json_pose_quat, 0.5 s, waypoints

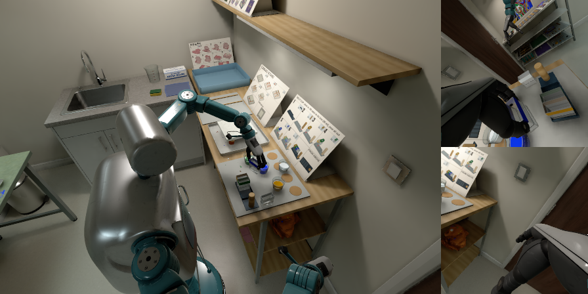R 495 -292 1026, -1 28 -96, 100 2 0, 71, tips 15 -12 123, 16 105 124, 6 43 74. L 499 207 1036, 0 0 -100, -39 92 0, 50, tips 15 -15 124, 21 -79 125, 4 -80 125. Base. Camera 183 -503 1832, 16 73 -66, 96 -26 -6
{"right": {"position": [0.495, -0.292, 1.026], "rotation": [0.099, -0.692, -0.709, -0.098], "gripper": 0.071, "thumb": [0.015, -0.012, 0.123], "index": [0.016, 0.105, 0.124], "middle": [0.006, 0.043, 0.074]}, "left": {"position": [0.499, 0.207, 1.036], "rotation": [0.001, -0.198, 0.980, 0.001], "gripper": 0.050, "thumb": [0.015, -0.015, 0.124], "index": [0.021, -0.079, 0.125], "middle": [0.004, -0.080, 0.125]}, "base": [0.000, 0.000, 0.000]}

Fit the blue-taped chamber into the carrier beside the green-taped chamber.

{"right": {"position": [0.495, -0.293, 1.027]}, "left": {"position": [0.478, 0.185, 1.050], "rotation": [0.000, -0.364, 0.931, -0.002], "gripper": 0.035, "thumb": [0.018, -0.048, 0.116], "index": [0.020, -0.057, 0.121], "middle": [0.004, -0.066, 0.122]}}
